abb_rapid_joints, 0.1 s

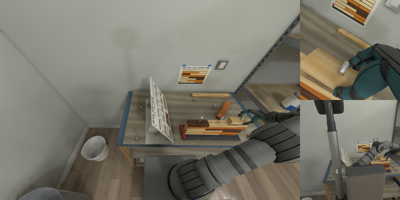R joints 72 43 4 67 41 77 -74, 344 -400 189, 2 34 -94, 100 -1 2, 34, tips 13 14 105, 18 61 105, 4 62 105. Torso joints 591. Base. Head 0 47. Camera 19 157 713, 68 0 -73, 0 -100 0
MoveAbsJ [72.2,42.7,4.1,66.9,40.7,76.6,-73.7], vmax, fine, tool0;
g_MoveTo 34.5;
Set_thumb [12.7,14.2,104.7];
Set_index [17.8,61.1,105.4];
Set_middle [3.5,61.6,105.2];
Set_torso [591.0];
Set_base [0.0,0.0,0.0];
Set_head [0.0,46.9];

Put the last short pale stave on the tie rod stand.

MoveAbsJ [72.4,43.8,4.2,67.6,40.8,75.4,-74.9], vmax, fine, tool0;
g_MoveTo 19.4;
Set_thumb [15.0,37.4,99.4];
Set_index [17.7,46.4,102.2];
Set_middle [3.7,53.9,103.1];
Set_base [0.0,-0.1,0.0];
